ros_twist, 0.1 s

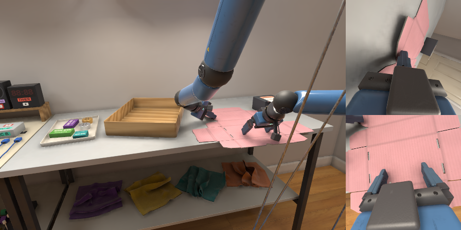R 405 0 761, 67 0 -74, 0 -100 0, 94. L 608 118 763, 33 -76 -56, 19 -53 83, 0. Base. Camera -321 458 1121, 93 -13 -34, -15 -99 -3

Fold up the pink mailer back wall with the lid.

right_twist: {linear: {x: 0.000, y: 0.000, z: 0.000}, angular: {x: 0.00, y: 0.00, z: 0.00}}
right_gripper: {position: 0.094}
left_twist: {linear: {x: -0.001, y: -0.002, z: -0.006}, angular: {x: 0.01, y: 0.07, z: -0.01}}
left_gripper: {position: 0.000}
cmd_vel: {linear: {x: 0.000, y: 0.000}, angular: {z: 0.00}}
